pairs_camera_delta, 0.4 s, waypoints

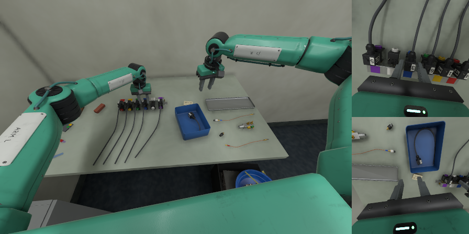R 149 -149 653, -4 58 81, -95 24 -21, 38. L -201 -99 820, 0 65 76, -100 6 -5, 37. Camera 1485, 0 -65 -76

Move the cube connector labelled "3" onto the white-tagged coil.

R: position x=+0 y=+0 z=-1 | L: position x=+0 y=-1 z=+0 rotation rx=+0.5 ry=+0.0 rz=+0.0 grip=-37
